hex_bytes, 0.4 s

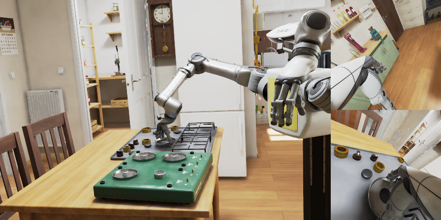R -46 503 1821, -1 100 2, -46 -2 89, 104, tips 9 -11 131, 25 115 133, 7 116 133, -11 115 130. L 292 187 828, 0 100 1, 69 0 72, 104, tips 9 10 133, 25 -112 135, 6 -113 135, -11 -113 131. Base. Camera 539, -1 18 98, 100 8 0

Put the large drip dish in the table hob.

81D7C17288028007F1145800800800800800800800800800800800800800800800800800800000800800800800800800800800800800800800800800800
